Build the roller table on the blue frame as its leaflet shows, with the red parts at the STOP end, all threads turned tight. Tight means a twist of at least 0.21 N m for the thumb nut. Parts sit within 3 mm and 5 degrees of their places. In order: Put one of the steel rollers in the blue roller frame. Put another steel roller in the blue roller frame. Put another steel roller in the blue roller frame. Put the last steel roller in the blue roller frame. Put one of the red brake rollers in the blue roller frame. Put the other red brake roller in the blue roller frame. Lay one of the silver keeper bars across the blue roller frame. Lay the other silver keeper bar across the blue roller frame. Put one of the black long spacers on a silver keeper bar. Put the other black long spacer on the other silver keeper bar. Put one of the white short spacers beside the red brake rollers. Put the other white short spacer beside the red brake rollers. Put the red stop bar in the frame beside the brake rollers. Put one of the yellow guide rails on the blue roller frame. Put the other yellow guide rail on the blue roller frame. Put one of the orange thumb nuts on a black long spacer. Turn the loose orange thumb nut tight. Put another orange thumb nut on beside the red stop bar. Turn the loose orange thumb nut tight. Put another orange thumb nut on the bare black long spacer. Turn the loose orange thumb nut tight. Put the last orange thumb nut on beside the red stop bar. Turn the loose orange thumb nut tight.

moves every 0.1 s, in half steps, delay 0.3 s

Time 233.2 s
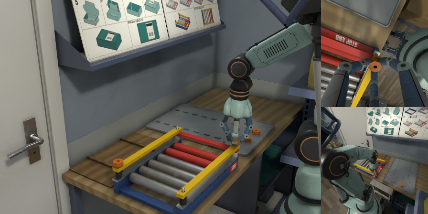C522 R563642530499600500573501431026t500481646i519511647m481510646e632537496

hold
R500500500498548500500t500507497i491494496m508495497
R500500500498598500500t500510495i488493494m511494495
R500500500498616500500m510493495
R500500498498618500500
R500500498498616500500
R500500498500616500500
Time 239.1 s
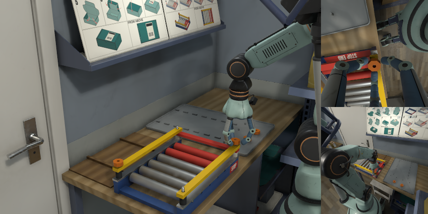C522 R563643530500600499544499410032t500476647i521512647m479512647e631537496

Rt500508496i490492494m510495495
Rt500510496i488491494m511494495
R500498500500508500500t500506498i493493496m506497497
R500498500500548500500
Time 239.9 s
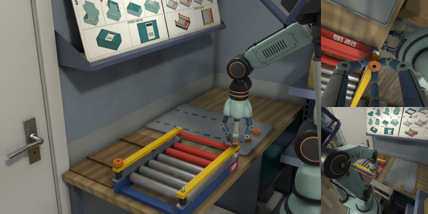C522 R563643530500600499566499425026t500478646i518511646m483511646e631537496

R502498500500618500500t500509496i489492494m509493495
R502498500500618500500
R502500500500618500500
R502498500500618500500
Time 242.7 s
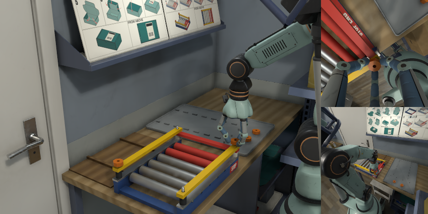C522 R563643530500600499597499478030t500477646i520512646m481512646e631537496

R500500500500382500500
R500500500500382500500t500499500i501501500m499501500
R500500500500382500500i501501500m499501500
R500500500500382500500
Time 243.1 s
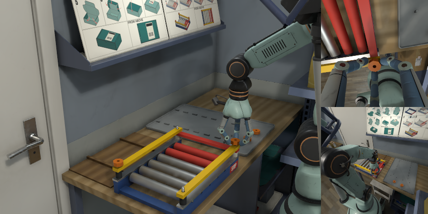C522 R563643530501600499589500546033t500475646i521512646m479512646e631537496

R500500500500382500500i501500500
R500500500500382500500
R500500500500382500500m499500500
R500500500500380500500
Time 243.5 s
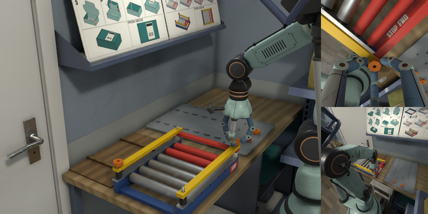C522 R563643530501600499531500595035t500474646i522513646m478513646e631537496

R500500500500382500500
R500500500500384500500
R500500500500382500500
R500500500500382498500
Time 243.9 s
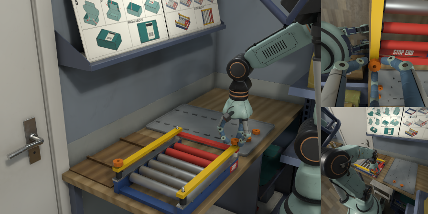C522 R563643530501600500445500583035t500474646i522513646m478513646e631537496

R500500500500382498500
R500500500500380500500
R500500500500380500500
R500500500500382500500
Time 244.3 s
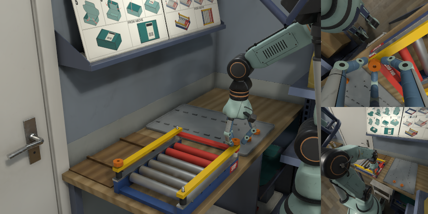C522 R564643530500600500401500511036t500474646i522513646m477513646e631537496

R500500500500382500500
R500500500500382500500
R500500500500382500500
R500500500500382500500
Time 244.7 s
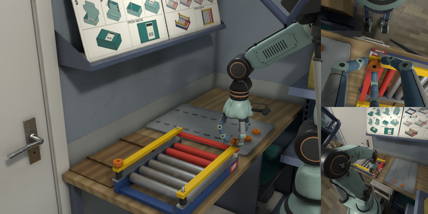C522 R563643530500600500438500421036t500474646i522513646m477513646e631537496

R500500500502380500500t500504500i496498500m504498500
R500500500502382500500
R500500500500392500500i496498500
R500500500500430500500t500504500i496498500m504498500
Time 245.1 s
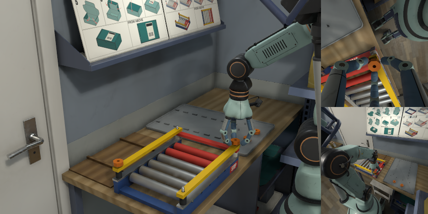C522 R563643530500600499523499403036t500474646i522513646m477513646e631537496

Rt500502499i497497498m502499499
R500500500500496500500t500505498i493495496m507496497
Rt500506497i492494495m508496496
Rt500507497i492494496
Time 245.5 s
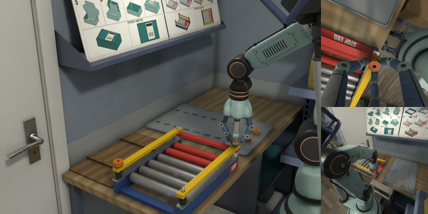C522 R563643530500600500576500435028t500478647i519512647m481511647e631537496

R500500500500508500500m508496497
R500500500500550500500t500506498i492495497
R500500500500594500500
R500500500500614500500
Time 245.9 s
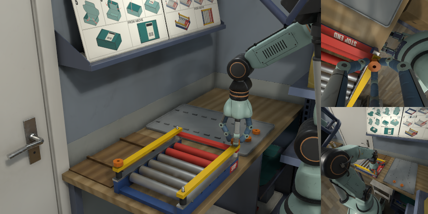C522 R564643530500600499575500434026t500479646i518511646m482511646e631537496

R500500500500618500500t500508497i489495495m508494496
R500500500500618500500i488494495m510493495
R500500500500620500500t500509497i487494495m510492495
R500500500500618500500
